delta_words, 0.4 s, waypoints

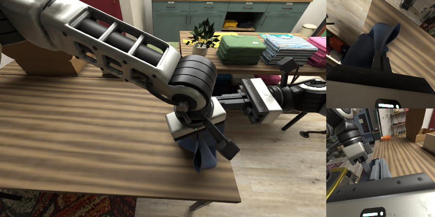R 134 246 237, -99 14 4, 4 -3 100, 4. L 89 319 183, 24 96 15, -93 27 -24, 3. Base. Head 0 49. Camera 1342, 0 75 66, 100 0 0

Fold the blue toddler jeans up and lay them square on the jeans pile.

R right 3 down 1 away 3 tipleft 1 open 1 L left 3 up 13 away 6 tipnear 8 ccw 13 tipright 5 close 1 E505499
